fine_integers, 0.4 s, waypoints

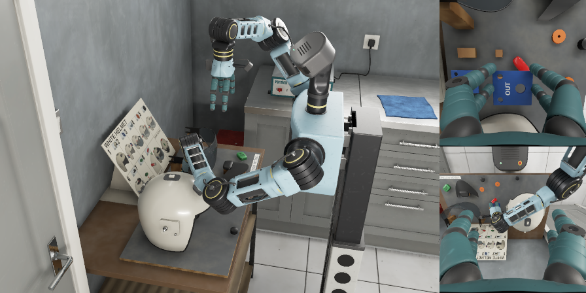R 347 31 534, 0 0 -100, 0 100 0, 112, tips 19 -66 131, 19 66 131, -19 66 131, -19 -66 131. L 477 -106 105, 0 -35 -94, -100 0 0, 47, tips 19 32 131, 19 -32 131, -19 -38 131, -19 38 131. Base. Camera 75 1380 1189, 17 -84 -52, -98 -21 1
34725,3055,53409,5,-31396,33,11170,1857,-6584,13116,1857,6568,13122,-1857,6568,13122,-1857,-6569,13122,47682,-10619,10501,20263,-20314,3614,4748,1858,3194,13099,1857,-3174,13127,-1857,-3769,13138,-1857,3765,13136,0,0,0

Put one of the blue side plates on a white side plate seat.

34738,3063,53405,7,-31403,21,11170,1857,-6583,13117,1857,6567,13123,-1857,6567,13123,-1857,-6567,13123,47703,-12419,10532,20323,-20334,3608,4804,1858,3243,13155,1857,-3208,13131,-1857,478,11736,-1857,-581,11684,-4,1404,1
